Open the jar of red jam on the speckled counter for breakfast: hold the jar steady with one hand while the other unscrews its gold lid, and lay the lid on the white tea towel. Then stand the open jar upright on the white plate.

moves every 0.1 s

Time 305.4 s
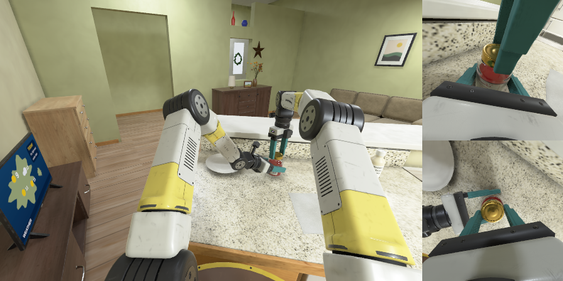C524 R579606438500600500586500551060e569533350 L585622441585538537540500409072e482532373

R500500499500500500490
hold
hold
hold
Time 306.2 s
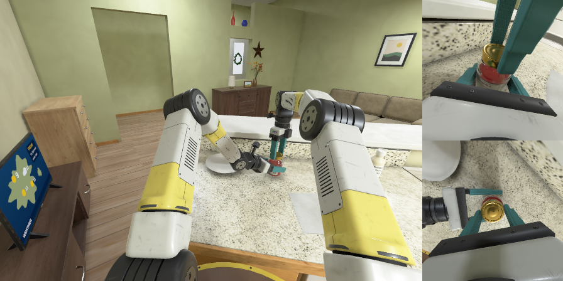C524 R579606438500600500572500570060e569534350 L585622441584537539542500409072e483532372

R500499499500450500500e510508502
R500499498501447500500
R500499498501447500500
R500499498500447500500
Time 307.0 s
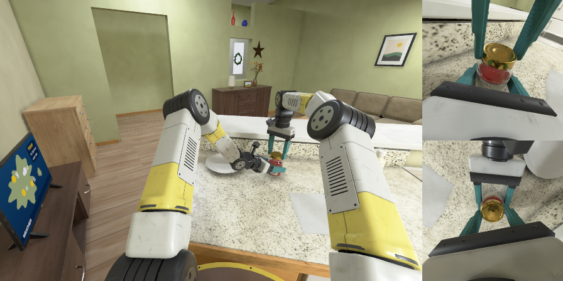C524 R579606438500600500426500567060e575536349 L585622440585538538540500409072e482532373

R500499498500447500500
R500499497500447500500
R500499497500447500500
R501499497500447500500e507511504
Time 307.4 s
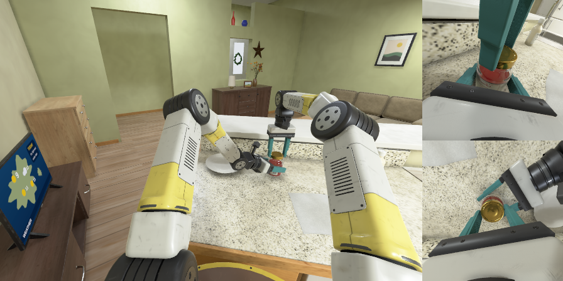C524 R579606438500600500400500502060e578536349 L585622440585538538540501408072e482532372

R501499498500447500500
R501499498500447500500
R500499498500447499500
R501499498500447499500
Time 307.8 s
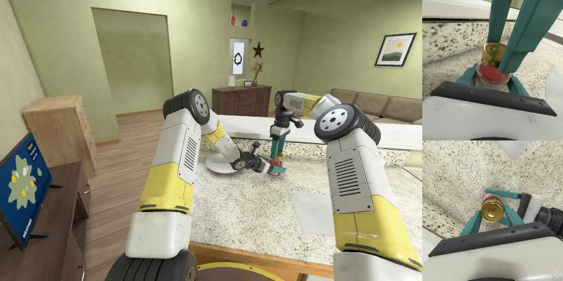C524 R579606438500600500431500428060e580539349 L585622440585538537540500408072e482532373

R501499498500447500500
R501499498500447500500
R501499498500447499500
R501498498501447499500e504510503
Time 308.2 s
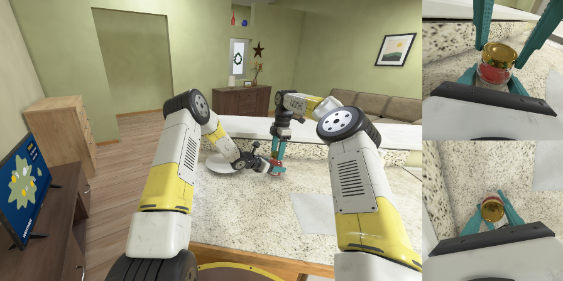C524 R579606438500600500515500401060e582540349 L585622440585538537540500409072e482532373

R501497498501447500500
R501497498500447500500
R501496499500451499500
R500497499500470499500
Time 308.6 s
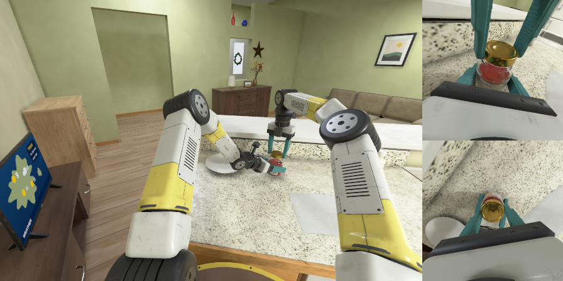C524 R579605438500600500575500434060e584542350 L585622441585538537540500408072e482532373

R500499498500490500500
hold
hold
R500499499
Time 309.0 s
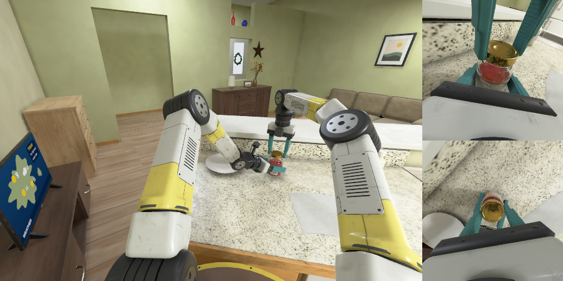C524 R579605438500600499581500441060e584542350 L585622441585537537540500408072e482533373

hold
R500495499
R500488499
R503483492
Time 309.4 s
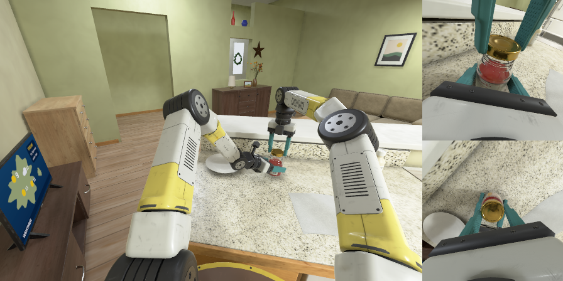C524 R579603438500600500580500441060e583542350 L585622441585538537540500408072e482532373

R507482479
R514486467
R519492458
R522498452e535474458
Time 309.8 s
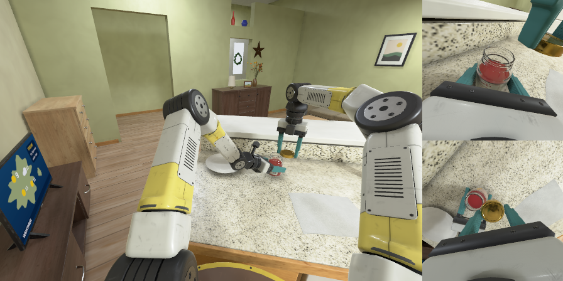C524 R586597422501600500580500441061e593530337 L585622441585537537540500408072e482533373

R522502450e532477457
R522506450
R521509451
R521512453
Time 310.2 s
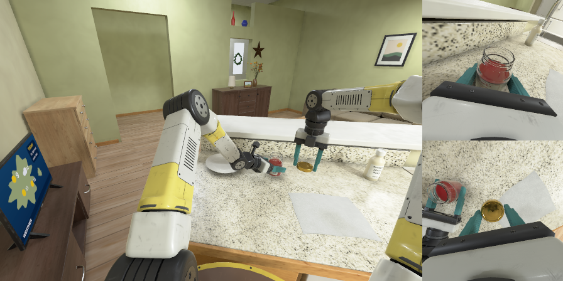C525 R597601401500600500581500442061e606519317 L585622441584537538541500409072e483533372

R521516454
R520520455
R519524457
R517531461
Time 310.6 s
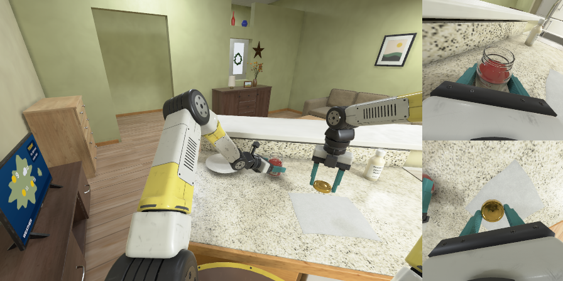C525 R606612382500600500581500442060e611513301 L585622441584537538541500409072e483533372

R514538467
R510537476e514509493
R505531486
R502522494
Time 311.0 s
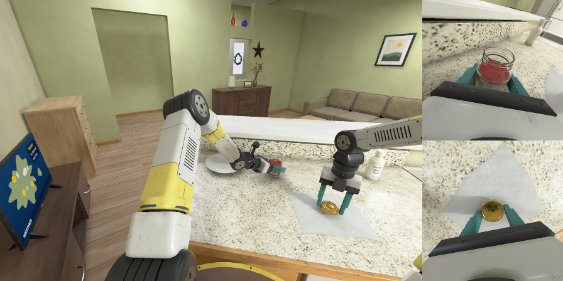C525 R609626374500600500581500441060e615516296 L585622441584537538541500409072e483533372

R500513498
R500506499501500500524
hold
hold
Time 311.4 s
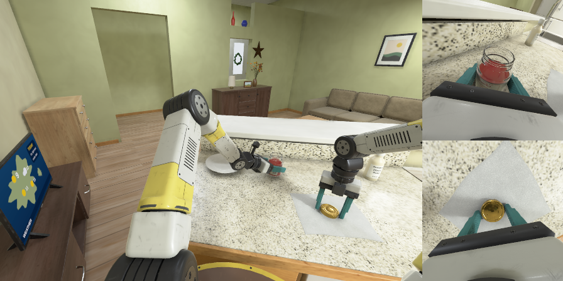C525 R610630373499600500581501442077e617517297 L585622441584537539542500409072e483533372

R499499499
hold
hold
hold
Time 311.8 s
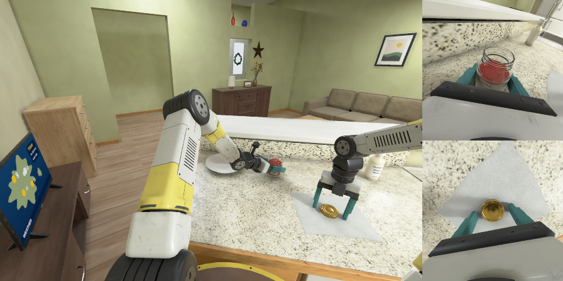C525 R610630373499600500581501442084e617517297 L585622441584537539542500409072e483533372

hold
hold
hold
R498499500
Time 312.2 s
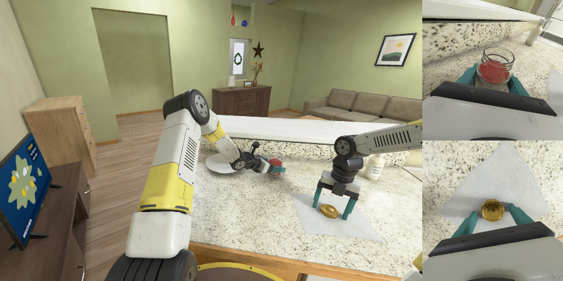C525 R610630373499600500581501442084e617517297 L585622441584537539541500409072e483533372

hold
R499499500
hold
R499499499
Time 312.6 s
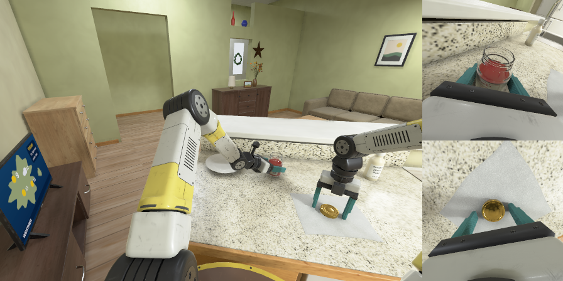C525 R609630374499600500581501442084e616517297 L585622441584537538541500409072e483533372

R499498499 L499498499
R499491499 L497492499
R500484499500500499500 L493484501
R502478499504500497500 L483477504
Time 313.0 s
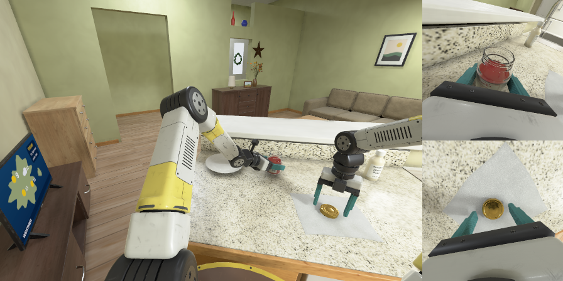C525 R610625373501600501581500442084e615515296 L583618441584538538541500409072e481531371

R503475500507500495500 L473475506
R505474500509500493500 L462477508
R507476501510500493500 L454481512
R509476500510500493500 L450486513
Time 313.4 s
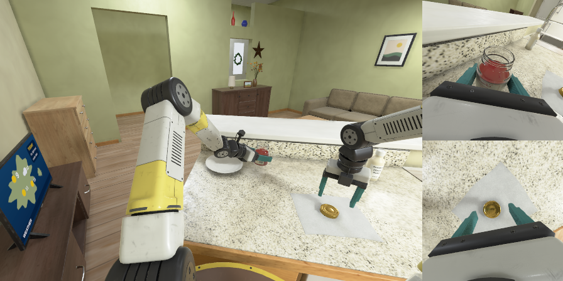C525 R613614374511598515581500442084e607506287 L565610446584538538541500409072e471525366

R511477500510500493500 L450490513
R512477499509500493500 L450495513
R515478498509500492500 L450498513
R517480498510500492500 L450503513
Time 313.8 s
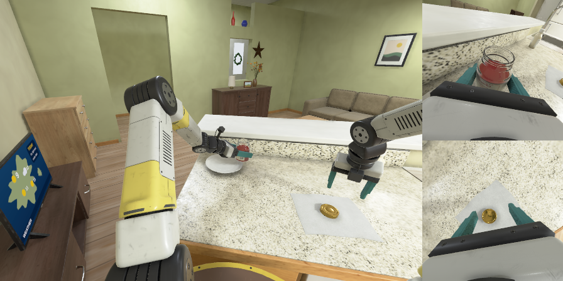C525 R618606374520594527581499442084e596497279 L546608452584538538541500409072e462524364

R517481497510500493500 L452508512
R519481497510500493500 L458514511
R520483497510500493500 L466518509
R516488497508500495500 L478519505
